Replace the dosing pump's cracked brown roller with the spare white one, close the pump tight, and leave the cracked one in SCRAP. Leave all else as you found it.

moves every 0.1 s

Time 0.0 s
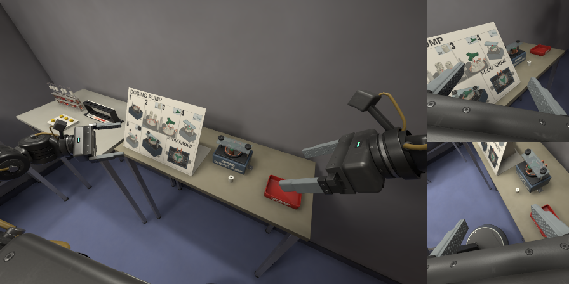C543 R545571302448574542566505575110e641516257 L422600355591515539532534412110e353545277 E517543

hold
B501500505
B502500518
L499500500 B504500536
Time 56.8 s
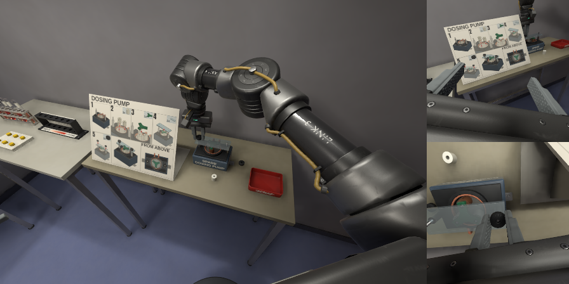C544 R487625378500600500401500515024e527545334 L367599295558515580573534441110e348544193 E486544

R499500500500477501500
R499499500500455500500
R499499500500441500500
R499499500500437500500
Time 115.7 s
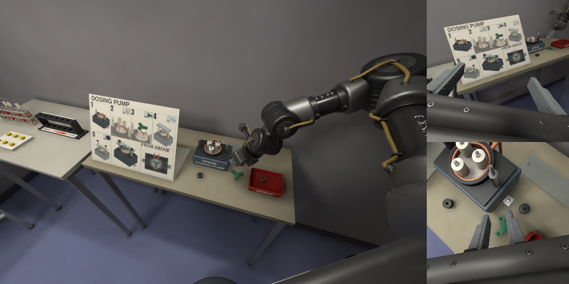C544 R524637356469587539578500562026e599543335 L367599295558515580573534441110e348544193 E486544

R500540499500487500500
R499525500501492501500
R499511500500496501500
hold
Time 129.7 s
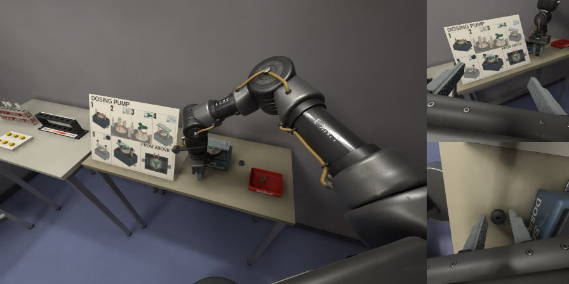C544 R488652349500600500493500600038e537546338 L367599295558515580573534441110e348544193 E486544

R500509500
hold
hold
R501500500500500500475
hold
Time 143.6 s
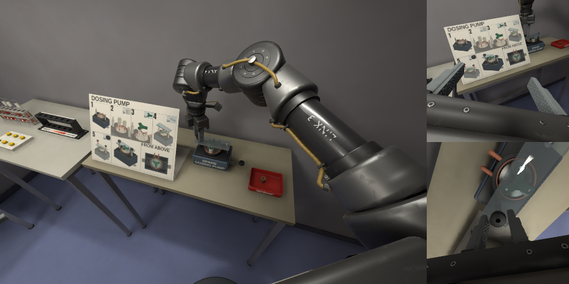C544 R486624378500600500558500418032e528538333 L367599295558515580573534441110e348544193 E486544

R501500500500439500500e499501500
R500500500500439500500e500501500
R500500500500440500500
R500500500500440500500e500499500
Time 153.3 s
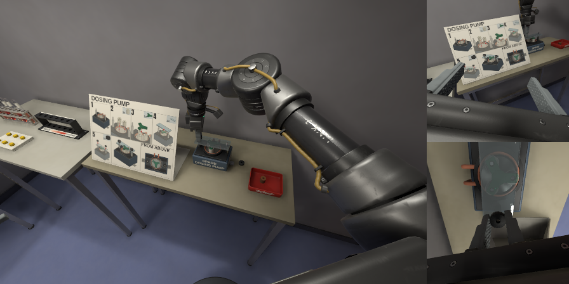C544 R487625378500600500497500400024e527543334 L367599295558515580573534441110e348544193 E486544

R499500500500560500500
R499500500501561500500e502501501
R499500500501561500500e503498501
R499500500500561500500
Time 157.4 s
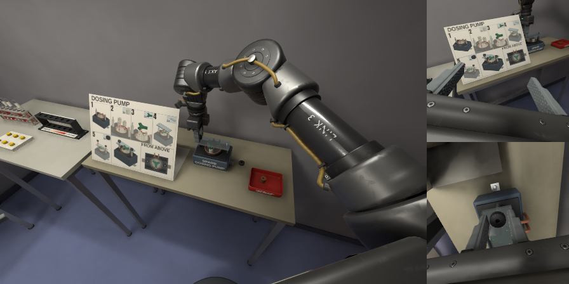C544 R487625379500600500526500597032e528537333 L367599295558515580573534441110e348544193 E486544

hold
hold
hold
hold
hold
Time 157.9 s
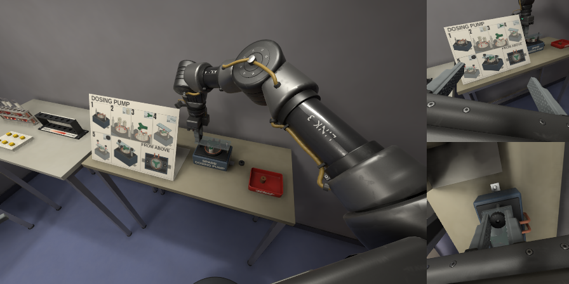C544 R487625379500600500526500597025e528537333 L367599295558515580573534441110e348544193 E486544

R500500500500512500500
R500500500500533500500
R500500500500551500500
R500500500500560500500
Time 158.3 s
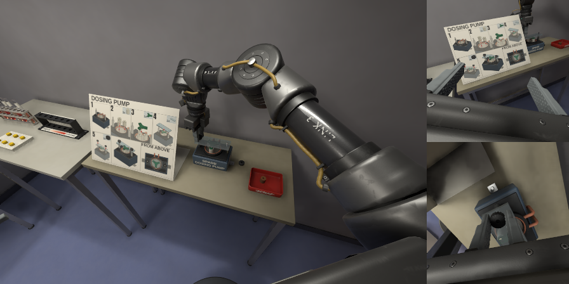C544 R486625378500600500559500581025e528540333 L367599295558515580573534441110e348544193 E486544

R500500500500561500500
R500500499500561500500e500506501
R500500499500560500500e502500501
R500500499500561500500e501497500
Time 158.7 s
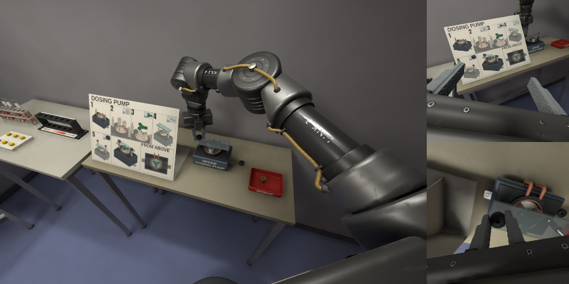C544 R487625378500600500599500513025e527543333 L367599295558515580573534441110e348544193 E486544

R500500499500561500500
R500500499500561500500e502501501
R499500499500560500500e501498500
R499500499500560500500
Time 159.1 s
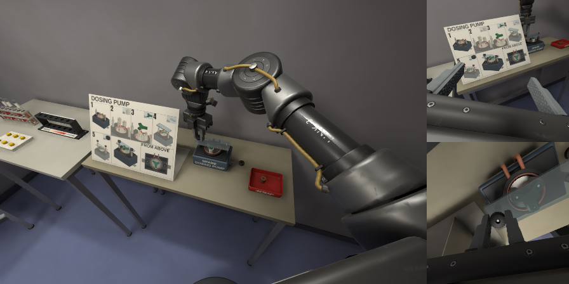C544 R487625378500600500578500437025e528543333 L367599295558515580573534441110e348544193 E486544

R499500499500561500500e500500500
R499500500500561500500e500499500
R499500500500560500500e501497500
R499500500500561500500
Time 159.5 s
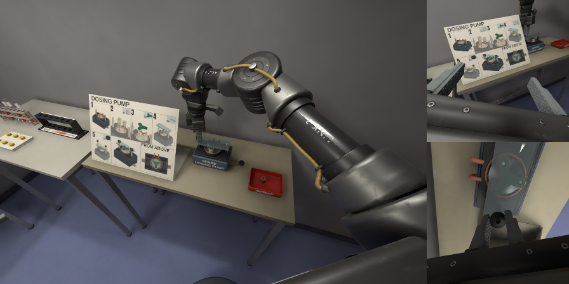C544 R487625379500600500508500400025e527543334 L367599295558515580573534441110e348544193 E486544

R499500500500560500500e500500500
R499500500500561500500e500500500
R499500500500561500500e501497500
R499500500500561500500
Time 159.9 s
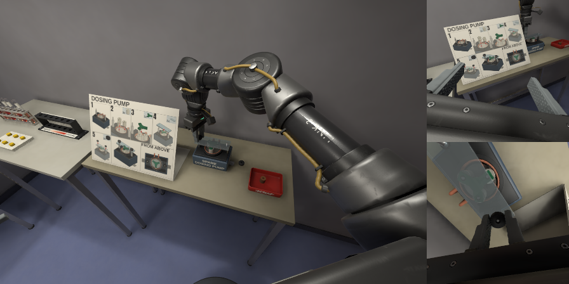C544 R487625378500600500433500426025e528543334 L367599295558515580573534441110e348544193 E486544

R499500500500560500500e500500500
R499500501500560500500
R499500501500549500500
R499500501500527500500
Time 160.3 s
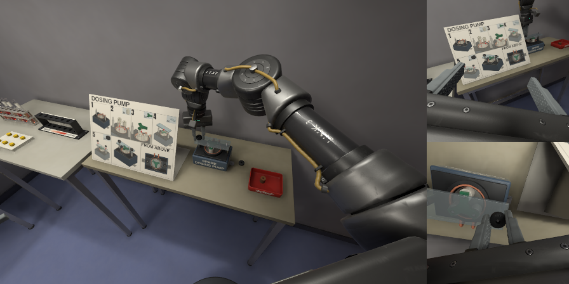C544 R486625378500600500400500492025e527545334 L367599295558515580573534441110e348544193 E486544

hold
R500499501500501500500
hold
R500499501500500499510
R500499501500500500507
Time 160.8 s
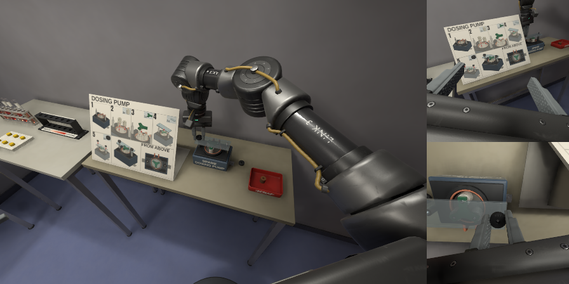C544 R487625378500600500400500501025e527545334 L367599295558515580573534441110e348544193 E486544

hold
R500500500
R500500500500496499500
R501500500500477499500
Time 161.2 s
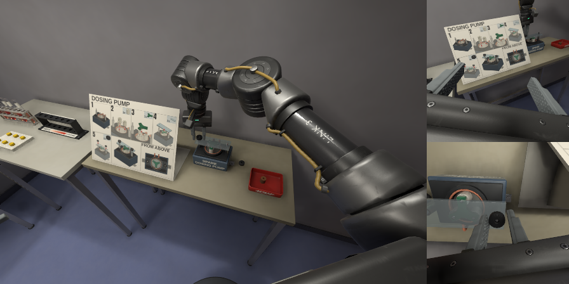C544 R486625378500600500400500499032e527545334 L367599295558515580573534441110e348544193 E486544

R500499500500456500500
R500500499500443500500
R501500500500441500500e504484499
R501500500500440500500
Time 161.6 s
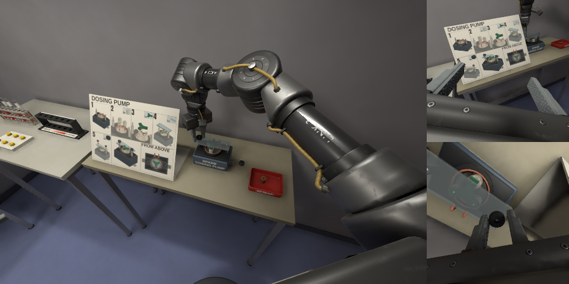C544 R486625379500600500422500438032e528541333 L367599295558515580573534441110e348544193 E486544

R501500499500440500500e502490499
R500500499500440500500
R500500500500439500500e501499500
R500499501500439500500e500501500
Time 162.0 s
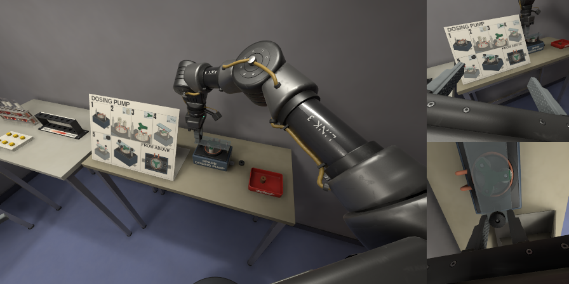C544 R487625378500600500481500402032e528538333 L367599295558515580573534441110e348544193 E486544

R500500500500440500500e501503501
R500499500500440500500e499501500
R501500500500440500500e499500500
R500500500500439500500e500500500
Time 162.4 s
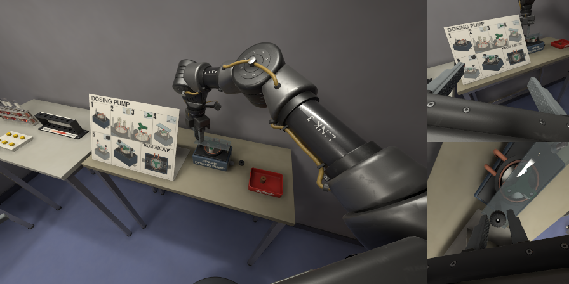C544 R486625378500600500557500418032e528539333 L367599295558515580573534441110e348544193 E486544

R500500500500439500500e500500500
R500500500500439500500e500500500
R501500500500439500500e500500500
R501500500500439500500e500499500
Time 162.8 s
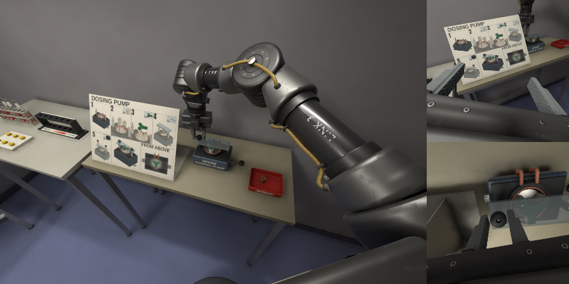C544 R486625378500600500600500495032e528539333 L367599295558515580573534441110e348544193 E486544

R501500500500439500500e500499500
R500499500500439500500e500499500
R500500500500439500500e500501500
R500500500500440500500e500501500
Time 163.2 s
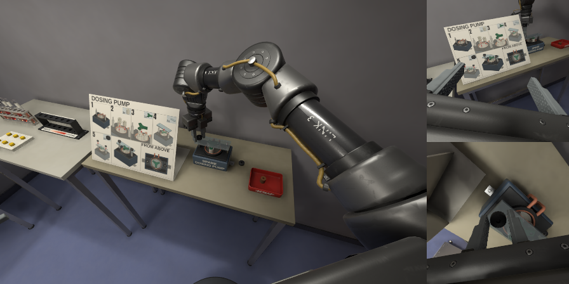C544 R486625378500600500572500569032e528538333 L367599295558515580573534441110e348544193 E486544

R500500500500443500500e500500500
R500499500500462500500
R501500500500483500500
hold
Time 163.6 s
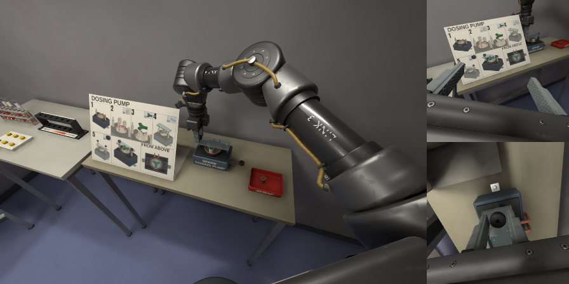C544 R487625378500600500526500596032e528538333 L367599295558515580573534441110e348544193 E486544

R500500500500500500481
hold
hold
hold
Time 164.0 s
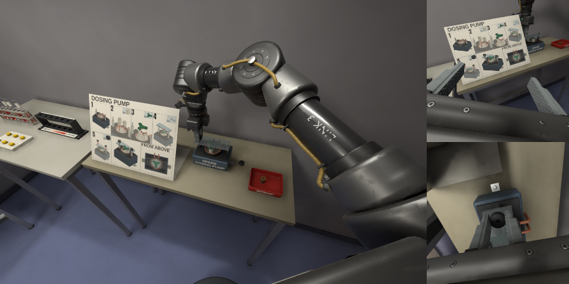C544 R487625378500600500526500597024e528538333 L367599295558515580573534441110e348544193 E486544

R500500500500504500500
R500500500500522500500
R500500500500543500500
R500500500500555500500
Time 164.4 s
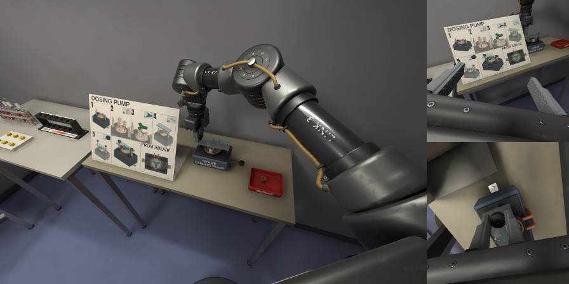C544 R486625379500600500543500590024e528540333 L367599295558515580573534441110e348544193 E486544

R500500500500558501500
R500500499500559501500e500506501
R500500499500560500500e501503501
R500500499500559500500e500500500
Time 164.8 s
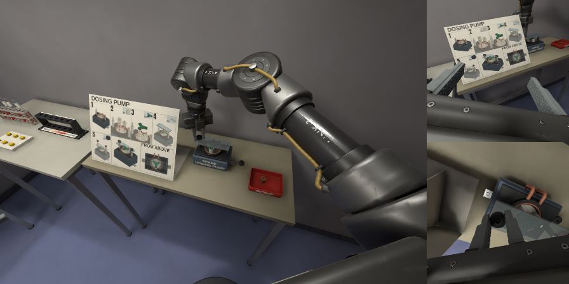C544 R487625378500600500597500525024e528543333 L367599295558515580573534441110e348544193 E486544

R500500499500560500500e500500500
R500500499500559500500e500500500
R499500499500559500500e502500501
R499500499500560500500e500500500
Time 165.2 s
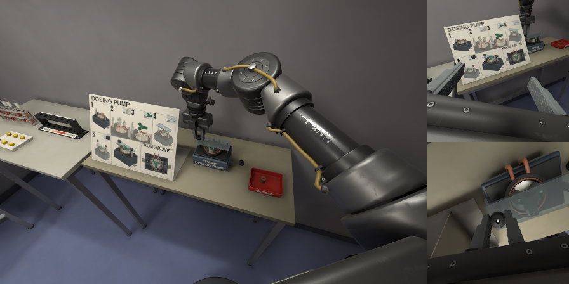C544 R487625378500600500586500449024e527543333 L367599295558515580573534441110e348544193 E486544

R499500499500560500500e500500500
R499500500500559500500e501502501
R499500500500559500500e502500501
R499500500500559500500e502499501
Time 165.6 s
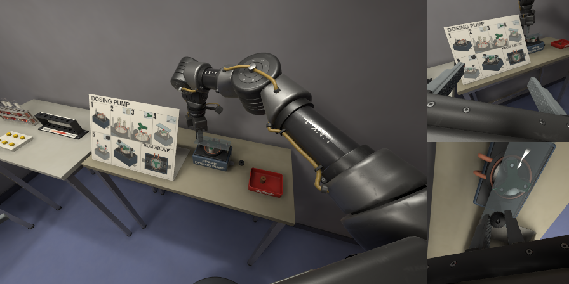C544 R487625378500600500524500403024e527543333 L367599295558515580573534441110e348544193 E486544

R499500500500560500500e502499501
R499500500501559500500e502500501
R499500500500559500500e500500500
R499500500500560500500e500500500
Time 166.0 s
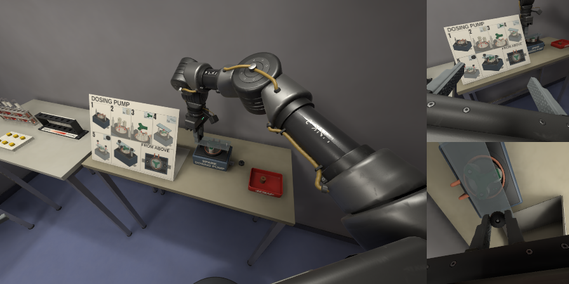C544 R487626378500600500456500410024e527543334 L367599295558515580573534441110e348544193 E486544

R500500500500560500500e500500500
R500500500500561500500
R500500499500558500500e500506501
R500500499500540500500
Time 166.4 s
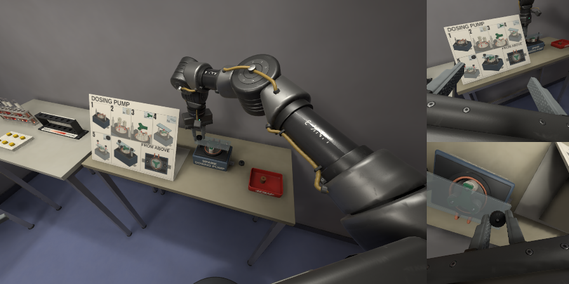C544 R487625379500600500406500466025e527544333 L367599295558515580573534441110e348544193 E486544

hold
hold
R499500500500502500500
hold
